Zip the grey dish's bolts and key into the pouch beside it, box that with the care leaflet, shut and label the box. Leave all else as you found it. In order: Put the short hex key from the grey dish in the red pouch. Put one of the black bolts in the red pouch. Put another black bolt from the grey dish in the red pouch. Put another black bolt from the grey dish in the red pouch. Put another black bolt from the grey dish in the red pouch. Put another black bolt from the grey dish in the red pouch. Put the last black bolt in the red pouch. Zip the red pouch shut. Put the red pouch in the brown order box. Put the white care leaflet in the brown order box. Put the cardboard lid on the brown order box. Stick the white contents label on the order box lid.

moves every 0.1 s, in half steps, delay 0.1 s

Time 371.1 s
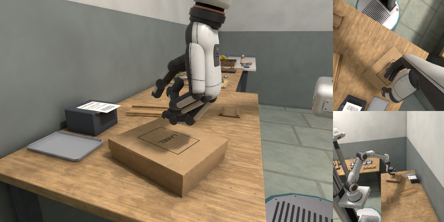C519 R496537377431561538553579470034t522539677i533594678m509594678r486557594l470556585e605422393

R434496573504490506500
R434496573503490508500
R434494573503490508500
R435500571505490507500
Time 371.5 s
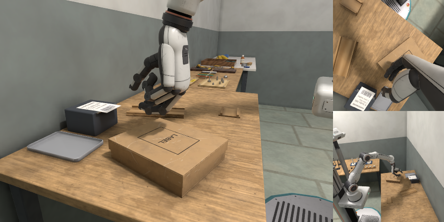C519 R481536393426558534552582475034t522539677i533594678m509594678r486557594l470556585e599426399

R442512561505490507500
R454524545503494508500
R464536529503496508500
R473544518503498508500
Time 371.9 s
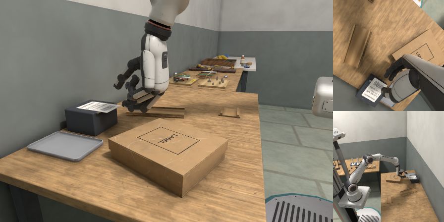C519 R469541403421553531549585480034t522539677i533594678m509594678r486557594l470556585e592432403

R485546508503498508500
R492534503
hold
R503500499
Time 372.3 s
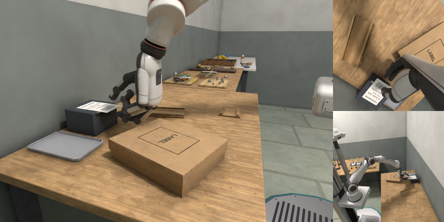C519 R466549405420550532547586482034t522539677i533594678m509594678r486557594l470556585e589436402

hold
hold
hold
R496510505506502512500t500503500i500497500m500498500
R489518508509504522500t500506500i500494500m500495500
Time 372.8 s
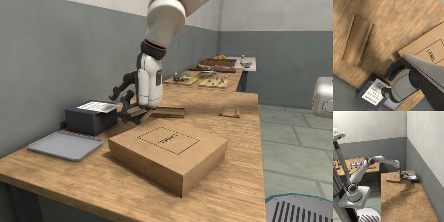C519 R465549406418547533544588483033t522539677i533593678m509594678r486557594l470556585e589436402

R488518506507502519500
R487508505504500515500t500501500i500498500m500499500
R486504506504500511500t500508498i500495499m500497499r500500498l500500498
R488502506504500506500t500501500i500500499m500499500r500501500l501500500
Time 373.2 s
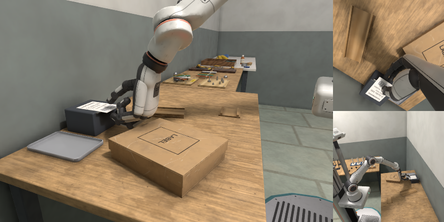C519 R461552407414536536533593486023t522545676i534588678m509590678r486557593l470556585e587438401

R494498504m500498500r500500501
R502498501499498502500r500500501l500500501
hold
Ri500500501
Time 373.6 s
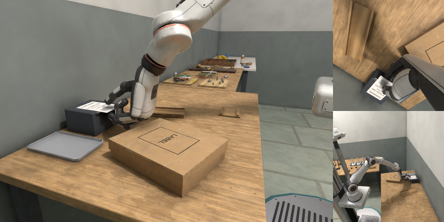C519 R461552408413534535531594487022t522545677i533588677m509588678r486557594l470556585e587439401

Rt500503500i500499501m500498500
Rt500505500i500496500m500496500
Rt500505500i500494500m500496500
Rt500505500i500494500m500496500
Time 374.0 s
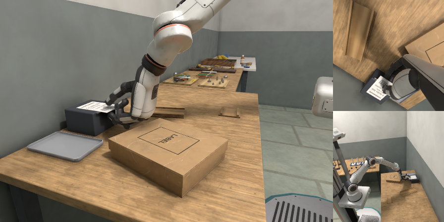C519 R460552408413534535532594487014t522549677i534585678m509585678r486557594l469556585e587439401

Rt500504500i500495500m500496500
Rt500504500i500494500m500496500
Rt499504500i500494500m500495500
Rt499505500i500494500m500495500
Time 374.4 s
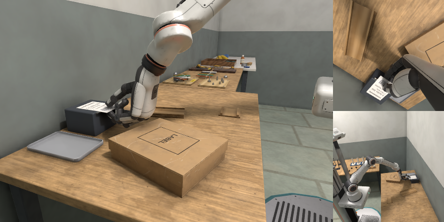C519 R460552408413534535532594487003t522554677i534578678m509580678r486557594l469556585e587439401

Rt500505500i500495500m500495500
Rt500500499i500498500m500495500
Rt501505498i499496498m500499499r500500499l501500499
Rt501511496i498494497m500498498r500500496l501500496
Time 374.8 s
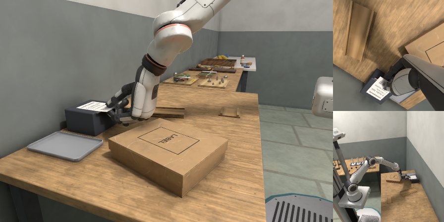C519 R460552408413534535531594487000t521555677i534574679m509575678r486557594l470556585e587439401

Rt502517494i498493497m499497497
R502498501t501515495r500500496l501501496
Rm500495498r500500496l501501496
Rr500500496
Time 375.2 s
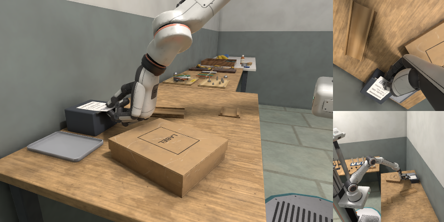C519 R460552408413534535531594487000t521557676i534574678m508575677r486557589l470557580e587439401

Rr500501496l500501497
R503496499m499496498r500501496l500501497
R502480501
R501462503r499501496l500501497
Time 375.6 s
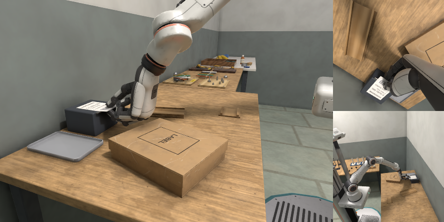C519 R460551408413534535531594487000t521558676i534574678m509575677r486558584l470558576e587438401

R498450504498502495500
R498446504496502489500
R494438504494500484500r500502498l500501498
R496436503492500480500
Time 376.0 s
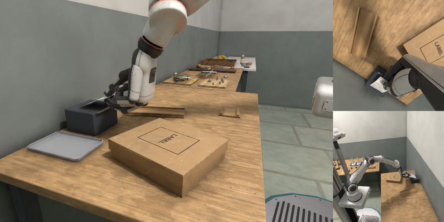C519 R459540408416541534538591485000t521558676i533574678m508575677r486559581l469559573e589435403

R506436492492502480500
R521446479493506483500r499502499
R541466460496510489500
R557486445498512495500
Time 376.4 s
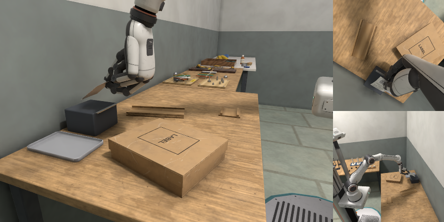C519 R464529403423553534548585478000t521558676i533574678m508575677r485561579l469560572e592432402

R568498437499514497500
R568496437499514497500
R568498437499514497500
R567500439499512497500
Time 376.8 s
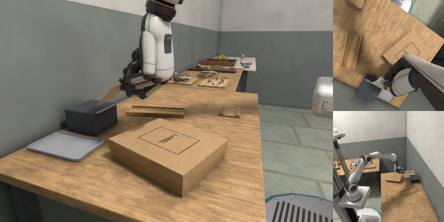C519 R478529390427555542547584473000t521558676i533574678m508575677r485561579l469560572e598427396

R568506437499512497500
R567510439498512499500
R565514438498512499500
R565516438497512496500
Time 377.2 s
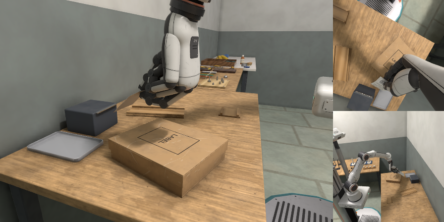C519 R493532376432555548545583468000t521558676i533574678m508575677r485561579l469560572e604424391

R563518439497512496500
R557518445498512499500
R548514456498510499500
R534510470499506497500
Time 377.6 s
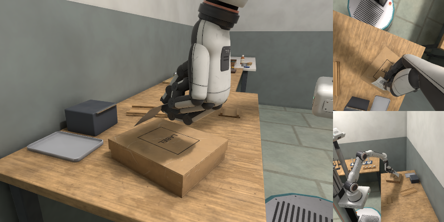C519 R505536364437556553543583463000t521558676i533574678m508575677r485561579l469560572e607424385

R518504486
R504500495
hold
hold
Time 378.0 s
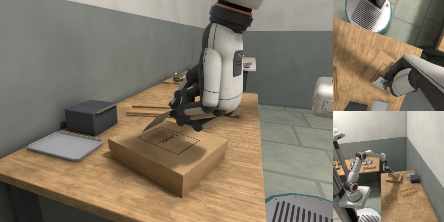C519 R508537362438557554544582463000t521558676i533574678m508575677r485561579l469560572e608424384

R497510507500502500500
R495522511499504502500
R496526509
R501520503
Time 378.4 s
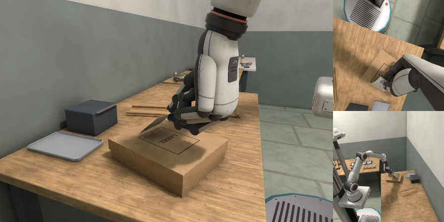C519 R506541363439557555542582462000t521558676i533574678m508575677r485561579l469560572e606425384

R505518498
R509520495499500497500
R510522494495500493500
R507522495492500489500
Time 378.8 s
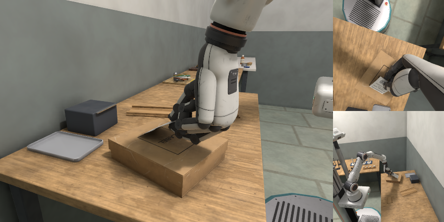C519 R508546362440559554544581461000t521558676i533574678m508575677r485561579l469560572e604427383

R505522498487500485500
R504518500485500484500
R502510501489500490500
hold
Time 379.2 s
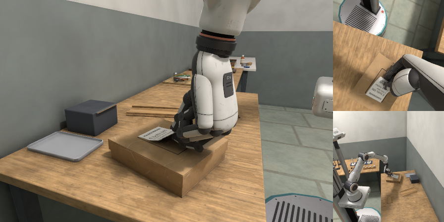C519 R509550361446569548552572454000t521558676i533574678m508575677r485561579l469560572e601429384

hold
hold
R504498500
R510498498
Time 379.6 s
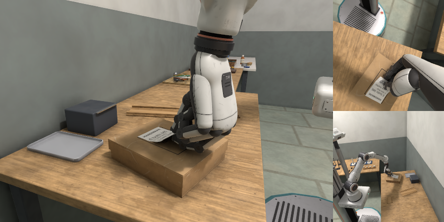C519 R509550361446569548552572454000t521558676i533574678m508575677r485561579l469560572e601429384

R512498494
R509498495
R505498498
hold
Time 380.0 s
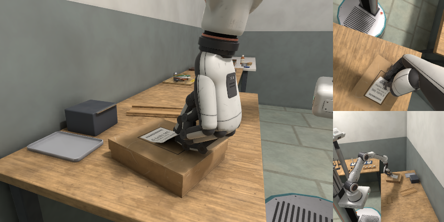C519 R511550360446569548552572454000t521558676i533574678m508575677r485561579l469560572e602428384

hold
R497494505492498489500t500510497i499494498m500496498
R493490510484498479500t500503499i500498499m500499499
R489488514479498474500t500499500i500501500m500501500
R489492513477498474500t500499500i500502500m500501500
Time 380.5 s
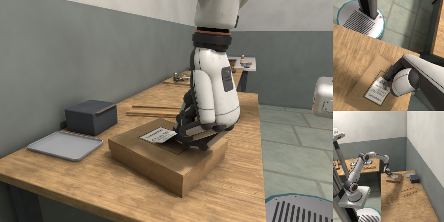C519 R510550361453578542559563449000t521557676i534574678m509576677r485561579l469560572e598430388

R489494513476500475500t500498500i500503500m500502500
R490498511477504474500t500498500i500503500m500502500
R490500511477504474500t500494500i500508500m500506500r500499502l500499502
R490502511479504474500t500489500i501514500m500513500
